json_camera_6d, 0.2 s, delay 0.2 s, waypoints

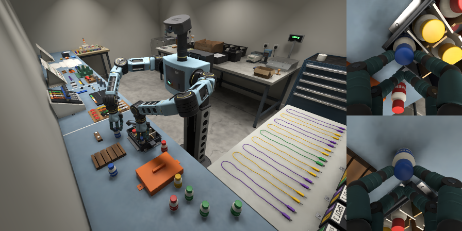R -376 88 1086, 3 82 57, 12 -57 81, 23, tips 19 -20 130, 19 19 131, -19 4 131, -19 -6 131. L -181 140 988, 3 82 58, 12 -58 81, 23, tips 19 19 130, 19 -20 131, -19 -5 130, -19 6 130. Base. Camera 768, -3 -82 -57
{"right": {"position": [-0.376, 0.088, 1.086], "rotation": [-0.992, -0.044, 0.118, 0.122, -0.571, 0.812], "gripper": 0.023, "thumb": [0.019, -0.020, 0.130], "index": [0.019, 0.019, 0.131], "middle": [-0.019, 0.004, 0.131], "ring": [-0.019, -0.006, 0.131]}, "left": {"position": [-0.181, 0.140, 0.988], "rotation": [-0.992, -0.043, 0.117, 0.120, -0.576, 0.809], "gripper": 0.023, "thumb": [0.019, 0.019, 0.130], "index": [0.019, -0.020, 0.131], "middle": [-0.019, -0.005, 0.130], "ring": [-0.019, 0.006, 0.130]}, "base": [0.000, 0.000, 0.000]}

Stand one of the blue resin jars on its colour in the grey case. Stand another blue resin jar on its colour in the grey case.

{"right": {"position": [-0.376, 0.088, 1.086], "rotation": [-0.992, -0.049, 0.115, 0.122, -0.576, 0.808], "gripper": 0.009, "thumb": [0.019, -0.012, 0.128], "index": [0.019, 0.004, 0.125], "middle": [-0.019, -0.012, 0.122], "ring": [-0.019, 0.011, 0.123]}, "left": {"position": [-0.180, 0.142, 0.990], "rotation": [-0.994, -0.041, 0.103, 0.108, -0.579, 0.808], "gripper": 0.009, "thumb": [0.019, 0.010, 0.127], "index": [0.019, -0.004, 0.125], "middle": [-0.019, 0.008, 0.123], "ring": [-0.019, -0.008, 0.123]}, "base": [0.001, 0.000, 0.000]}
